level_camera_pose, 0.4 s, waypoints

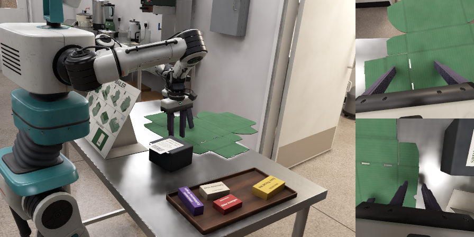R 32 539 1265, 6 100 4, -79 7 -61, 46. L 55 555 1488, 27 93 24, 66 0 -75, 128. Base. Camera 573, 2 34 94, 100 -7 0
R508635566506600504421507439046 L514639622527593524566500425128 B500500500

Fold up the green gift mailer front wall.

R508635567506600504421507439046 L513642622527593524566500425128
